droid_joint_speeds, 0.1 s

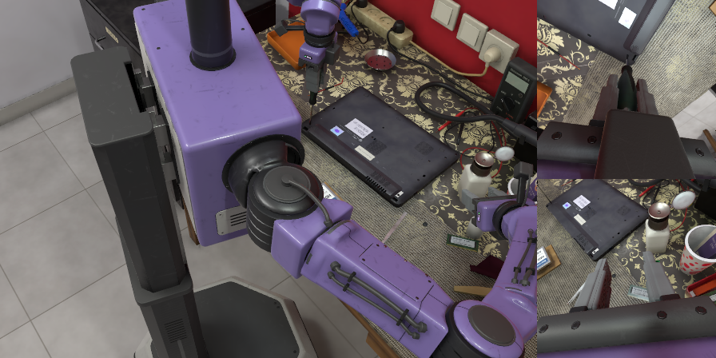R joints 86 66 70 103 -26 -41 111, 511 -168 178, 20 79 -58, 97 -24 0, 42. L joints 113 77 50 136 55 88 163, 348 262 162, 0 -1 -100, -77 -64 1, 23. Torso joints 785. Base. Camera -107 -685 1096, 21 59 -78, 94 -34 -1

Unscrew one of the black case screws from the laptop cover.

[0.00, 0.00, 0.00, 0.00, 0.00, 0.00, -0.01, 0.55, 0.18, -0.06, -0.19, -0.01, 0.10, -0.07, -2.19, 1.00, 0.001, 0.000, 0.000, 0.00]
